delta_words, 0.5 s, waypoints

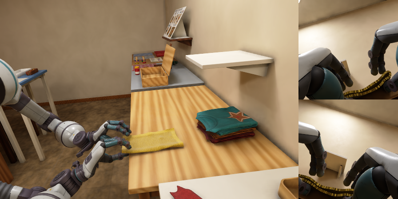R -136 472 587, 89 24 38, 25 -97 3, 26, tips 22 34 154, 30 80 155, 6 80 155. L -146 476 680, 94 25 -23, -26 97 -2, 27, tips 22 -32 154, 29 -80 155, 6 -80 155. Base. Camera 493, -3 40 92, 100 7 0

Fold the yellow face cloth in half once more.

R left 1 down 3 close 18t500510500i500491500m500491500 L left 1 down 3 close 18t499489500i500509500m500509500
